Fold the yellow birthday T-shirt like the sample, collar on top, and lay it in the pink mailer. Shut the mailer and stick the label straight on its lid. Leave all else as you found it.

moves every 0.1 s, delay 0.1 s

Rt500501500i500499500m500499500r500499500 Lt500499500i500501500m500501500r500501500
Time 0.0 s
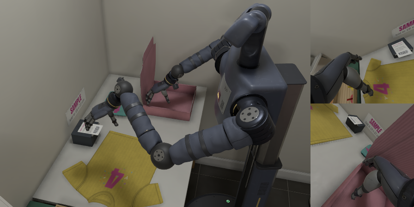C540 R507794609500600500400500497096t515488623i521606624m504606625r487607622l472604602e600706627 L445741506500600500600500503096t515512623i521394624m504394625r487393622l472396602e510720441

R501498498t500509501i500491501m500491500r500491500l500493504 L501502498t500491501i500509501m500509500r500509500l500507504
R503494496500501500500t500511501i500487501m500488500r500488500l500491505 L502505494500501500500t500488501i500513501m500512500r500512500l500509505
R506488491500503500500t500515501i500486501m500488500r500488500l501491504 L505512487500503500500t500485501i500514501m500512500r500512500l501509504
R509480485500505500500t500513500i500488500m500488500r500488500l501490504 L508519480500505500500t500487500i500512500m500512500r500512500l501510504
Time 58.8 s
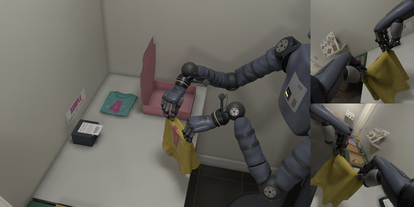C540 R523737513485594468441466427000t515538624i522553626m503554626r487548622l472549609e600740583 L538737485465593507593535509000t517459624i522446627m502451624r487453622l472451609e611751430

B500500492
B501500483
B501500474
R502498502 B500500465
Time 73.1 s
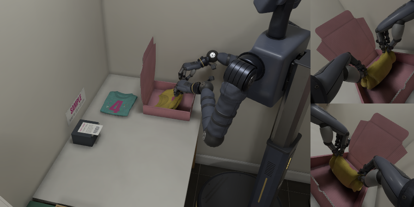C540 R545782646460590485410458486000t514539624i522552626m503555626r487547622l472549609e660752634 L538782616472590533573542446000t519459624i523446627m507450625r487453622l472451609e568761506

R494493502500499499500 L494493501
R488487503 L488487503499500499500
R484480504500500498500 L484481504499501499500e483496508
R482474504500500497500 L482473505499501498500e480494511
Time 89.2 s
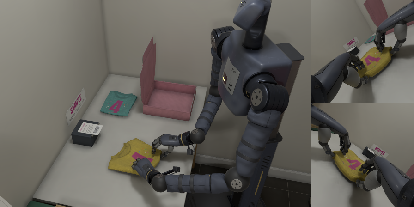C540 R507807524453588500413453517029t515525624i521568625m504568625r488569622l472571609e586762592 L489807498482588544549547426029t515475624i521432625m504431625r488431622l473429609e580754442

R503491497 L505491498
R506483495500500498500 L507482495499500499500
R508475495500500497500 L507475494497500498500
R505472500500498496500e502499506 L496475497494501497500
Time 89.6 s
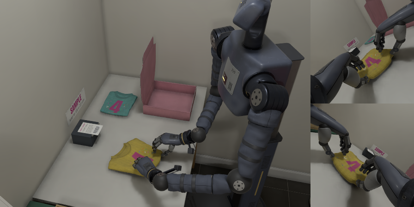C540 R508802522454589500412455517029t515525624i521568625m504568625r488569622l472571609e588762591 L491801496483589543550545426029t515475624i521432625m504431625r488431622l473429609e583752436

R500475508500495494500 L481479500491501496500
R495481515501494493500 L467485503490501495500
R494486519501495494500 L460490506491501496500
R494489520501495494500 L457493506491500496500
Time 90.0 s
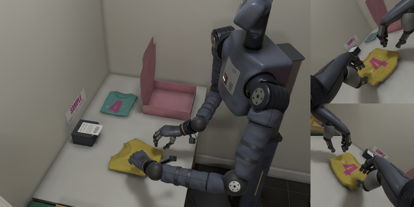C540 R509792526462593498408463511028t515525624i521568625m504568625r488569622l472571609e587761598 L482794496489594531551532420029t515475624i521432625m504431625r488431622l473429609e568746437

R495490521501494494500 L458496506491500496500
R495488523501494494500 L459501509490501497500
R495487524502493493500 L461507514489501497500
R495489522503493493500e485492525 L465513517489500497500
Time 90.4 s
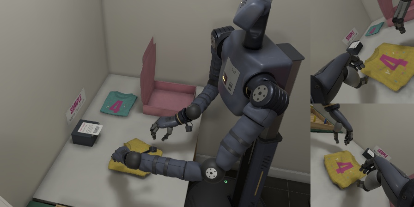C540 R507787536471596496404472502028t515525624i521568625m504568625r488569622l472571609e584758609 L464794499495598518551518416029t515475624i521432625m504431625r488431622l473429609e548738449

R496491520503494494500e485492523 L470519518491500498500
R497492515502496496500 L479519515493500499500
R499494510501497497500 L487515511495500499500
R499496507501497498500 L490510507496500500500
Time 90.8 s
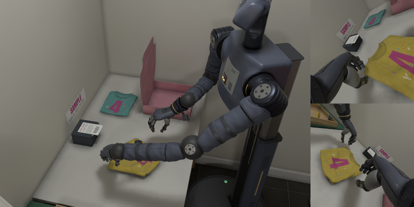C540 R505783544479598497402479493028t515525624i521568625m504568625r488569622l472571609e579755617 L452801506499600505551505414029t515475624i521432625m504431625r488431622l473429609e534727468

R499497506501498498500 L495506505e481467537
L500504502e489479522
L501502500499499499500e497494507
Le500500501
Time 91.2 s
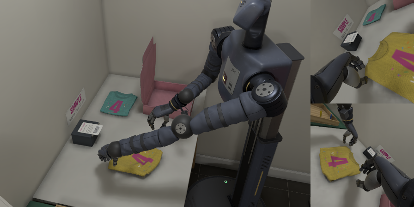C540 R505782546482598498402482491028t515525624i521568625m504568625r488569622l472571609e578754619 L451803508499600503551503414029t515475624i521432625m504431625r488431622l473429609e529718478

L500500499500500500500
R500500500
hold
L500500500
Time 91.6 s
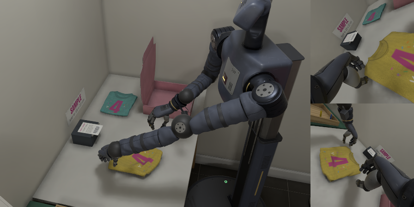C540 R505782545482598498402482491028t515525624i521568625m504568625r488569622l472571609e578754619 L451803508499600502552502414029t515475624i521432625m504431625r488431622l473429609e530718478

hold
Le498495505
hold
Le497498503
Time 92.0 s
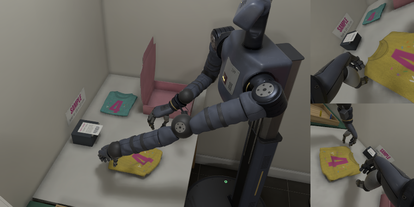C540 R505783545482598498402482491028t515525624i521568625m504568625r488569622l472571609e578754619 L451803507499600503552503415029t515475624i521432625m504431625r488431622l473429609e529717479

Le498500501
L499500500e499501501
Le500501500
L500500500
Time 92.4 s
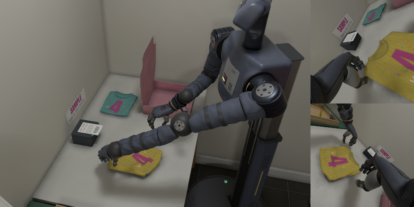C540 R505783546482598498402482491028t515525624i521568625m504568625r488569622l472571609e578755619 L451804507499600502552502414029t515475624i521432625m504431625r488431622l473429609e529717479

hold
hold
Le502507494
L500501501e505512489
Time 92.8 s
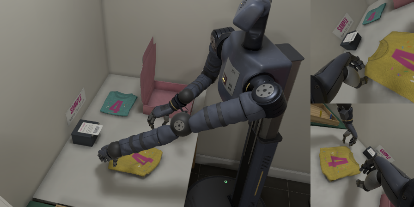C540 R505782546482598498402482491028t515525624i521568625m504568625r488569622l472571609e578755619 L450803508499600502552502414029t515475624i521432625m504431625r488431622l473429609e529718479

L501502500e504509492
hold
hold
hold
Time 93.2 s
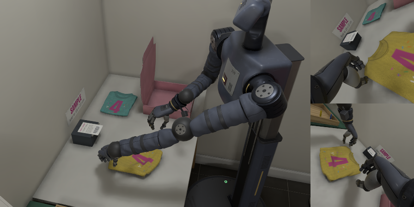C540 R505782545482598498402482491028t515525624i521568625m504568625r488569622l472571609e578755618 L451804508499600502552502414029t515475624i521432625m504431625r488431622l473429609e530720477

L501501500
hold
L501502500
hold
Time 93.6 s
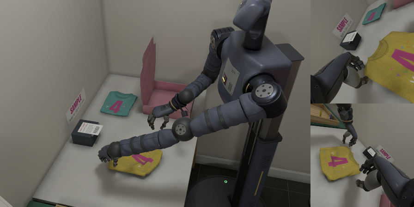C540 R505783545482598498402482491028t515525624i521568625m504568625r488569622l472571609e578755619 L451804508499600502552502414029t515475624i521432625m504431625r488431622l473429609e530720476

hold
hold
Lt500496500i500504500m500504500r500505500l500505500
hold
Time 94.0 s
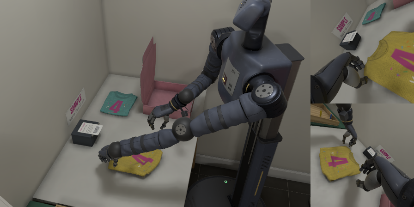C540 R505783546482598498402482491028t515525624i521568625m504568625r488569622l472571609e578755619 L451804508499600502552502414027t515475624i521433625m504432625r488432622l473430609e530721477

Li500504500m500504500r500505500l500505500
Lt500497500i500505500m500504500r500506500l500505500
Lt500497500m500504500r500505500l500505500
Lt500497500i500505500m500504500r500506500l500506500
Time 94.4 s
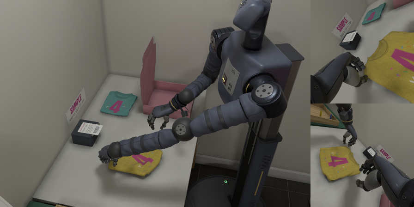C540 R505783546482598498402482491028t515525624i521568625m504568625r488569622l472571609e578755619 L451804508499600502552502414017t515470624i521439625m504438625r488440622l472437609e530721477

Lt500497500i500505500m500504500r500506500l500506500
Lt500497500i500505500m500504500r500506500l500506500
Lt500496500i500505500m500504500r500506500l500506500
Lt500496500i500505500m500504500
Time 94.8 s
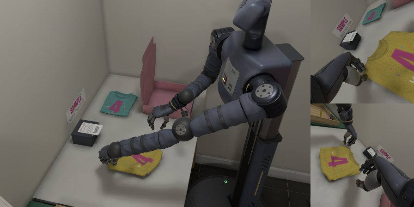C540 R505783546482598498402482491028t515525624i521568625m504568625r488569622l472571609e578755619 L451804508499600502552502414008t515466624i521444626m504442625r488447622l472445610e530721477

Lt500496500i500505500m500504500
Lt500496500m500504500
Lt500496500m500505500
L501501500t500496500
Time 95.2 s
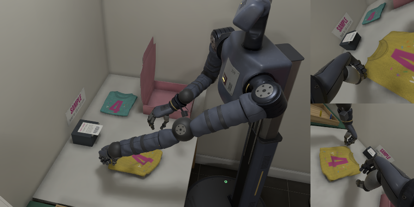C540 R505783546482598498402482491028t515525624i521568625m504568625r488569622l472571609e578755619 L451804508499600502552502414000t515462624i521449626m504448625r488449622l472447609e530721477

L502502500t500496500
Lt500499500i500502500m499500500
Lt501489496i500507497m500503499
L500500500t503476489i499515494m501506497
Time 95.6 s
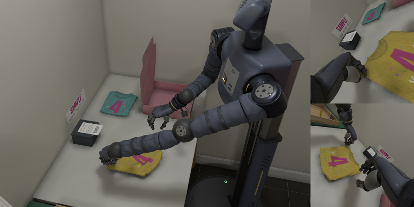C540 R505783545482598498402482491028t515525624i521568625m504568625r488569622l472571609e578755619 L451805508499600502552502414000t515460624i521450626m504450625r488449622l472447609e531721476

Lt503471486i498516492m501508496
Lt502482493i498509496m500503498
Lt501492497i498503498m500501499
Lt500501500i499501500m500499501
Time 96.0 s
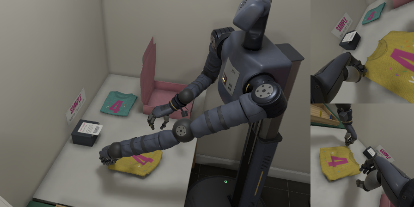C540 R505783546482598498402482491028t515525624i521568625m504568625r488569622l472571609e578755619 L451805508499600502552502414000t514456623i522449626m504451624r488449622l472447609e531721476

hold
hold
hold
L497496497499497501500m500500499
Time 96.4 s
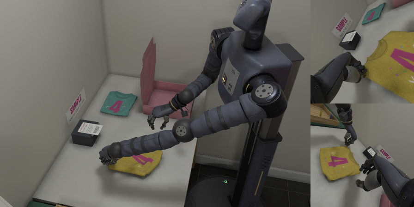C540 R505783546482598498402482491028t515525624i521568625m504568625r488569622l472571609e578755619 L451805508499600502552502414000t514458624i522449626m504450625r488449622l472447609e531721476

L502494499500494500500t500502500i500496501m500497500r500497500l500497500
L508495501501493500500t500510500i500489501m500488501r500489500l499492500e515519461
L510496502501492500500t500516501i501484501m500484501r500484500l499486500e511511467
L508495503500490500500t500515501i500484500m500487500r500489500l500490500
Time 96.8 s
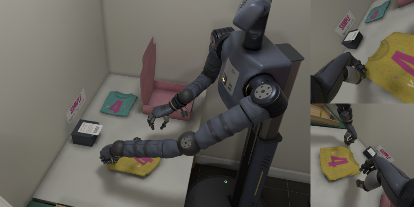C540 R505782545482598498402482491028t515525624i521568625m504568625r488569622l472571609e578755619 L453803508499600502560502420011t514467624i522441627m504440626r488440622l471439610e536729461

L505495503500488501500i499490499m500491500r500491500l500492500
R500500501 L502497502501486501500t500503500i499496499m500496500r500496500l501494500
L499500502501486500500t501500500i499500499
L497501502500486500500
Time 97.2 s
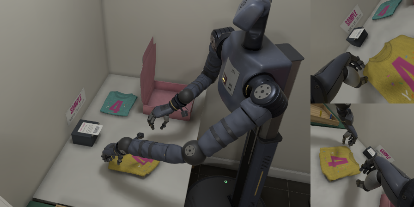C540 R505782546482598498402482491028t515525624i521568625m504568625r488569622l472571609e578755619 L454802509497600502574503433029t514475624i521431626m504432626r487431622l472430610e539731455

L494503502500486500500
L492506502500486500500
L491506502500488500500
L495504501500493500500
